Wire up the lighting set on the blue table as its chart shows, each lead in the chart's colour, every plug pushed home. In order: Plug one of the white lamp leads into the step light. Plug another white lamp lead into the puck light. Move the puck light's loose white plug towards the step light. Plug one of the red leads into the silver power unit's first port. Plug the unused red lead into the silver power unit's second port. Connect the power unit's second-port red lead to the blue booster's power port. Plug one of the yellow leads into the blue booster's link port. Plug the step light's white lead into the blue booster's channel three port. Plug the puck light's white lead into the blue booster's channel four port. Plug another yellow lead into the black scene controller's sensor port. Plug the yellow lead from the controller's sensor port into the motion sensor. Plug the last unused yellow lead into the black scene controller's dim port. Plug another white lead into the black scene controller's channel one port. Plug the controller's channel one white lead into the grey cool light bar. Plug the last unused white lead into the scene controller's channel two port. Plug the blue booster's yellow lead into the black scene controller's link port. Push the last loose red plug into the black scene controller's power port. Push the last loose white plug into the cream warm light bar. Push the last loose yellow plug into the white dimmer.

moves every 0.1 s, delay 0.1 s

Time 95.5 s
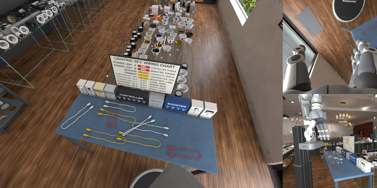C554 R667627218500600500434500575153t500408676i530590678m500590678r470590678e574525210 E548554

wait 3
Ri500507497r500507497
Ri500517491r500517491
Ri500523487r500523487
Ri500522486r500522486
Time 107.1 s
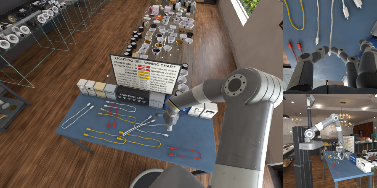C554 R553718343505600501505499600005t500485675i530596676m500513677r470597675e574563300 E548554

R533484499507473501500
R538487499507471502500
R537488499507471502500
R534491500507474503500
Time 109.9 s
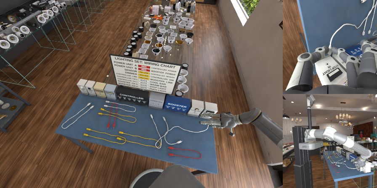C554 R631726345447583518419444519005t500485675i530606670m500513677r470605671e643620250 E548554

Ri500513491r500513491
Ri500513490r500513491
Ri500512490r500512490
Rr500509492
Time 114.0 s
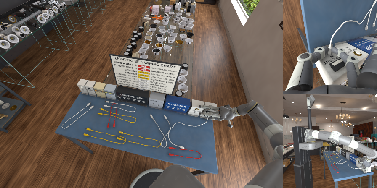C554 R635728361446582518419444516009t500483676i530626655m500515678r470626655e636628267 E548554

Rt500496500m500503500
Rt500494500i500499501m500506500r500499501
Rt500494500
Rt500496500
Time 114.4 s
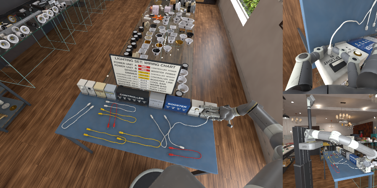C554 R635728361446582518419444516019t500478676i530625656m500520678r470625656e636628267 E548554

hold
Rr500500501
Ri500500501
hold
hold
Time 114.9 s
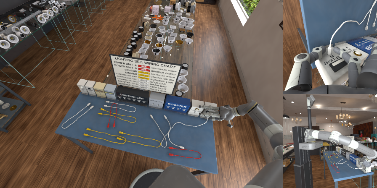C554 R635728361446582518419444516023t500476676i530625656m500522678r470625656e636628267 E548554

R500499499
R501496495e504500492
R502492489e507493485
R500488481500499499500e511485480
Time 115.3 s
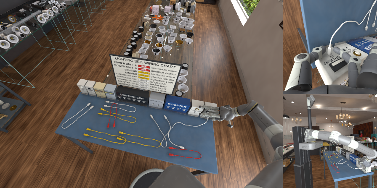C554 R635727359446582518419444516023t500476676i530625657m500522678r470625657e638626263 E548554

R493485476499498498500
R480486480499495495500
R466490489499492493500
R452495501498489491500
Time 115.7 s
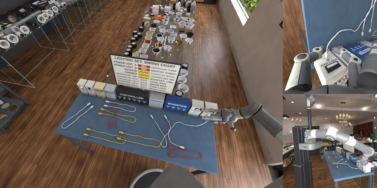C554 R629721351451586515415449511023t500476676i530625657m500522678r470625657e641614256 E548554

R444497510498487489500e489475525
R441498513498487488500e484475532
R441498513499487488500e479475537
R441498513500487488500e475476538
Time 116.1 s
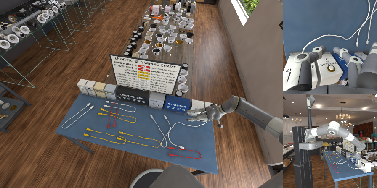C554 R605721354464593505407464495023t500476676i530625657m500522678r470625657e634604269 E548554

R441498513501487488500e471477539
R441498513502487488500e466478540
R440498513503487488500e461480541
R441498512503487488500e457483540
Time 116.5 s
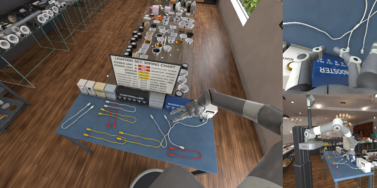C554 R579720360482598501405483476023t500476676i530625657m500522678r470625657e619594287 E548554

R442499511503487488500e455485537
R452504509503489490500
R462507507503492493500
R477508505502495496500
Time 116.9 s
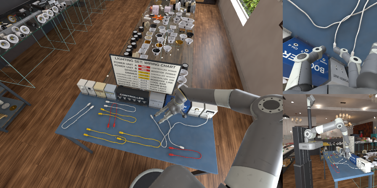C554 R556721365498600504409500458023t500476676i530625657m500522678r470625657e601590301 E548554

R489507502501497498500
R497505500
hold
hold
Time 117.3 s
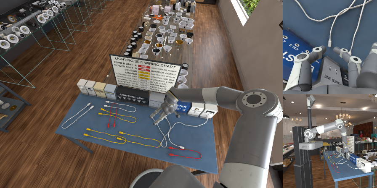C554 R551724366501600505411503455023t500476676i530625657m500522678r470625657e598591304 E548554

hold
R501506499
R502513497
R502515497500499500500
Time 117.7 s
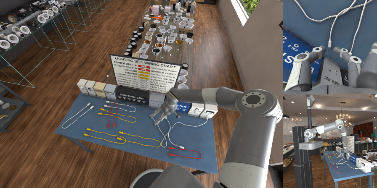C554 R551727365501600505411503455023t500476676i530625657m500522678r470625657e598593304 E548554

R502515497
R502516498
R502516500
R500513500
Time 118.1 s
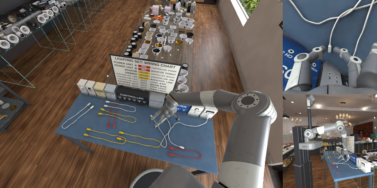C554 R552734365501600505411503454023t500476676i530625657m500522678r470625657e598597306 E548554

R500508499e502506500
R500503499e503504499
Rm500500501
hold
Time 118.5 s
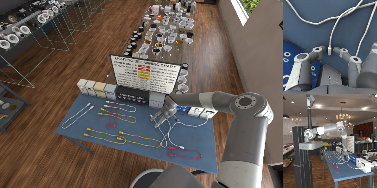C554 R552736365501600505411503454022t500476676i530625657m500521677r470625657e598599306 E548554

hold
Rt500505500m500496501
hold
Rt500505500m500496500
Rt500505500m500494500
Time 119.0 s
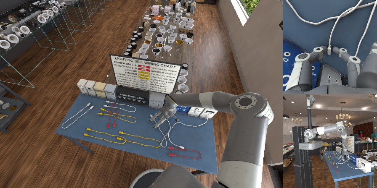C554 R552735365501600505411503454016t500480676i530625657m500519678r470625657e598599306 E548554

Rt500505500
Rt500505500m500495500
Rt500501500m500499500
Rt500508497i500497502m500487495r500498502
Rt500516492i500494505m500474487r500494505
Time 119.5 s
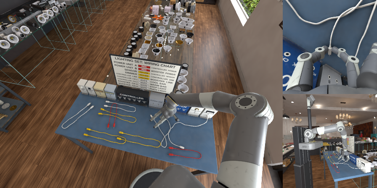C554 R552735365501600505411503454009t500483676i530625657m500516678r470625657e598599306 E548554

Rt500522489i500493506m500465481r500492506
Rt500522489i500492506m500467482r500492506
Ri500492506r500492506
Ri500492506r500492505
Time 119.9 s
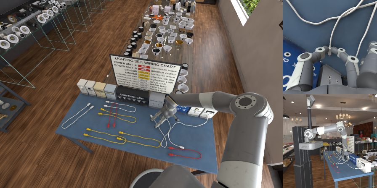C554 R552736365501600505411503454005t500485675i530616664m500513677r470616664e598599306 E548554

Ri500492505r500492505
Ri500492505r500492505
R500498500i500492505r500492505
R500491500i500492505r500492505
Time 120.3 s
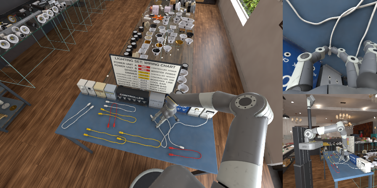C554 R552736365501600505411503454005t500485675i530607670m500513677r470607670e598599306 E548554

R501481500i500492504r500492504
R504471499500501501500r500493504
R511466497499504504500
R521469494497508506500i500496501r500496502
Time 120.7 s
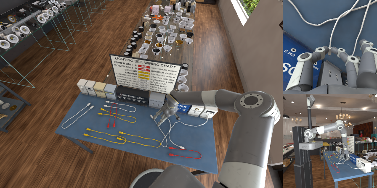C554 R553726364500600505411502455005t500485675i530598675m500513677r470598675e602591301 E548554

R532476492496511509500e536496471
R540484490495514513500
R545491488495516515500
R546496487496517515500
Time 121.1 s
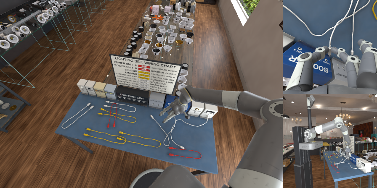C554 R568716360485599501405485473005t500485675i530594676m500513677r470594677e619591286 E548554

R546500487498517515500
R546504487499517515500e537526456
R546508487499517515500e533532456
R545512487500516515500e528536457
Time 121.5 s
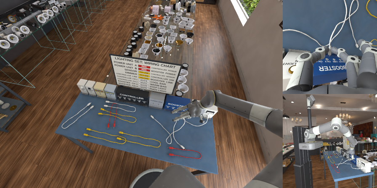C554 R588717354463593505407463499005t500485675i530594676m500513677r470594677e635602267 E548554

R542515488501515513500e522535460
R535517492502512511500
R524517496502509508500
R513514499501505504500
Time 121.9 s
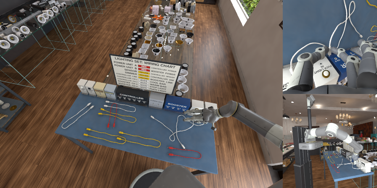C554 R604723350448584516418446517005t500485675i530594676m500513677r470594677e642617254 E548554

R505508500500502501500
R501503500
hold
R501500500
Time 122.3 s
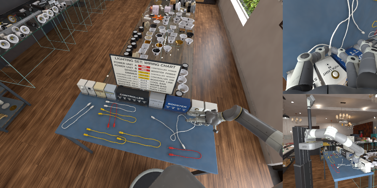C554 R607726350447583518419444519005t500485675i530594676m500513677r470594677e642619253 E548554

R500500500
Ri500511495r500514493
Ri500514493
Ri500514492r500514492
Ri500513492r500513491
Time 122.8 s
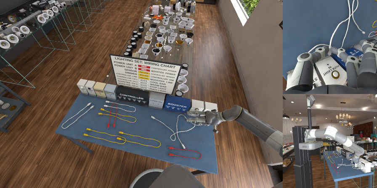C554 R607726350447583518419444519005t500485675i530605671m500513677r470606671e642619253 E548554

Ri500513491r500513491
Ri500511492r500513490
Ri500509493r500511491
Ri500507495
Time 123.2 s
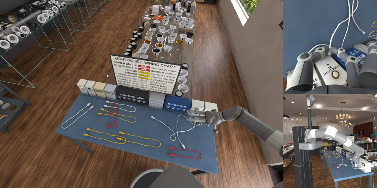C554 R607726350447583518419444519005t500485675i530619661m500513677r470621660e642619253 E548554

hold
hold
R502501510501500500500i500502498
R504504521501499500500
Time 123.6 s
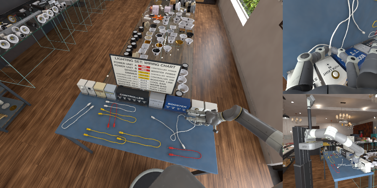C554 R607726351447583518419444519005t500485675i530625657m500513677r470626656e642619254 E548554

R505505524
R505505522501499500500
R504503516
R503500511
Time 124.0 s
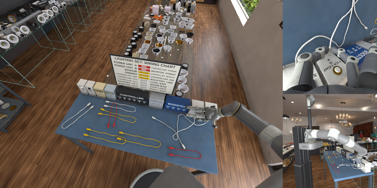C554 R609728361446582518419443517005t500485675i530625657m500513677r470626656e638624263 E548554

R502499507
R501500504
R501500503
R501500503
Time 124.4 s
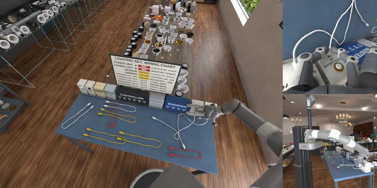C554 R610728364446582518419444517005t500485675i530625657m500513677r470626656e637624265 E548554

R501500504
R501500505501500500500
hold
hold
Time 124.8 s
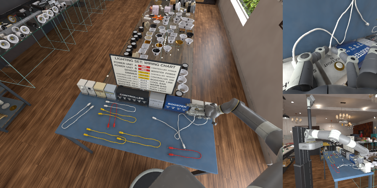C554 R610728365446582518419443516005t500485675i530625657m500513677r470626656e637625266 E548554

hold
R501499504501500499500
R501499506
R501499507
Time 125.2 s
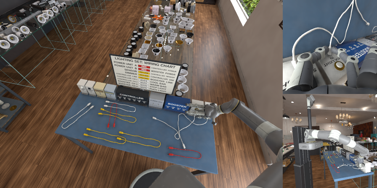C554 R610728366447583519419444516005t500485675i530625657m500513677r470626656e637625266 E548554

R502500508
R502500508
R501500507501500500500
hold
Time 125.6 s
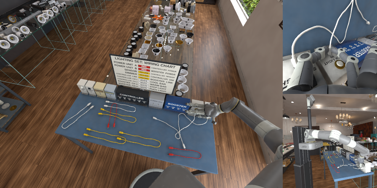C554 R611728367447582518419444516005t500485675i530625657m500513677r470626656e636625267 E548554

hold
R500500503
R500499501500500500500
hold
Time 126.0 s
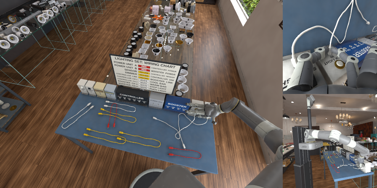C554 R611728366446582519419444516005t500485675i530625657m500513677r470626656e636625267 E548554

hold
R500500500500501500500t500516493m500475488
R500500499t500506498i500501499m500491497
R500500499500500500500t500499500i500501500m500501500
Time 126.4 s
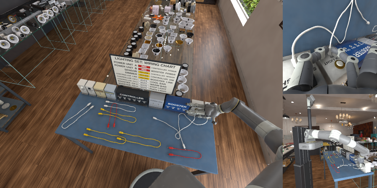C554 R611728366447582519419444517006t500485675i530625657m500513677r470626656e636625266 E548554

Rt500498500m500502500
Rt500497500m500503500
R500499500t500496500i500499501m500503500
R502495498t500493500i500500501m500506500r500499501
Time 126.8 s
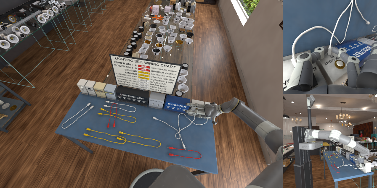C554 R611728366447582519419444516012t500481676i530624657m500517678r470626656e636625266 E548554

R503490494t500495500i500501500m500505500
R501486484500499500500
R496484477500497499500
R483486478499491496500t500499500e505481489
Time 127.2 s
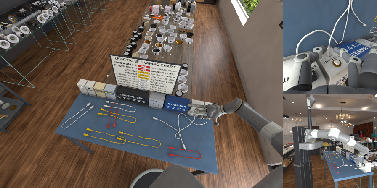C554 R611722360447583518418445515022t500477676i530625657m500522678r470625656e639619260 E548554

R468490483498485493500e498480504
R453495494499479491500e488476525
R444498504500475489500e478476542
R441498508500473487500e471477548
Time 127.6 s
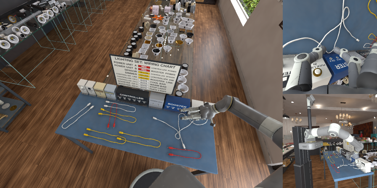C554 R592720356456590503411456489023t500476676i530625657m500522678r470625657e635609269 E548554

R440499509501472487500
R440498508503472488500
R440499508505473488500
R439499508507473489500
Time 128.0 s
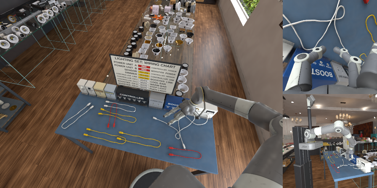C554 R566719359476597492417475449023t500476676i530625657m500522678r470625657e619600290 E548554

R439499507507473490500e458488535
R440499507508473491500e457491532
R443500507509474492500e456490528
R451504505509478493500e462494522
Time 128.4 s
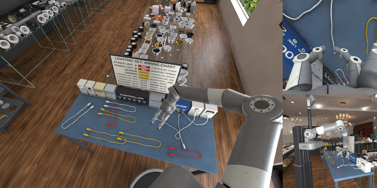C554 R539720363493600498444494418023t500476676i530625657m500522678r470625657e599595304 E548554

R462507503507483495500
R477509502505489498500
R489508501503494500500
R496505500
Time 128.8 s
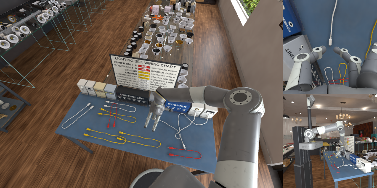C554 R528723364497600504460503408023t500476676i530625657m500522678r470625657e590596309 E548554

R499501500500500500500
hold
hold
hold
hold
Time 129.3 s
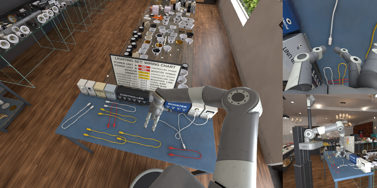C554 R527724364497600504460503408023t500476676i530625657m500522678r470625657e590596310 E548554

R502507499500501500500
R504513498500502500500
R505515498500503500500
R504515499501503500500
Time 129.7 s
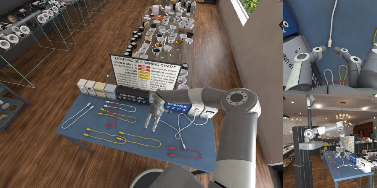C554 R529728364497600504458503409023t500476676i530625657m500522678r470625657e590598310 E548554

R502516499
R501516500
R500512500
R499508499
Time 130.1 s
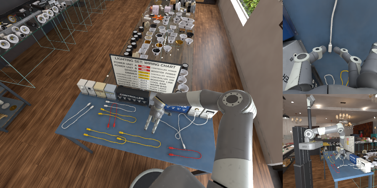C554 R529735364498600505456503410023t500476676i530625657m500522678r470625657e589602311 E548554

hold
R500501500500500500500
Rm500501501
hold
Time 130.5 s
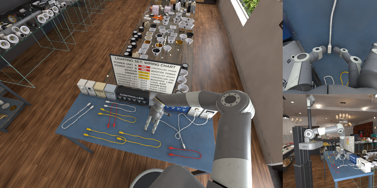C554 R529736364498600505456503410022t500476676i530625657m500521677r470625657e589603312 E548554

Rt500504500m500498501
Rt500505500m500497501
Rm500497501
Rt500505500m500496500
R501502501t500505500m500495500
